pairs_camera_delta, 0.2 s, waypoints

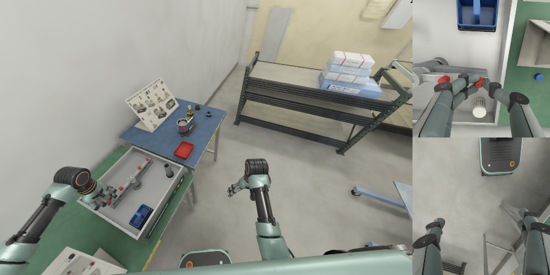R 190 274 709, 0 68 74, -100 5 -5, 126, tips 0 -75 146, 12 74 147, -12 74 147. L -452 293 650, 0 67 74, -41 67 -62, 5, tips 0 10 145, 12 -11 146, -12 -12 146. Base. Camera 1661, 0 -68 -74

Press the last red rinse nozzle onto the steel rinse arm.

R: position x=+0 y=+0 z=+0 rotation rx=+0.1 ry=+0.0 rz=+0.0 | L: position x=-2 y=+2 z=+4 grip=-5 thumb thumb_x=+0 thumb_y=-8 thumb_z=-4 index index_x=+0 index_y=+7 index_z=-3 middle middle_x=+0 middle_y=+7 middle_z=-3 | base forward=+0 left=-1 turn_left=+0.1
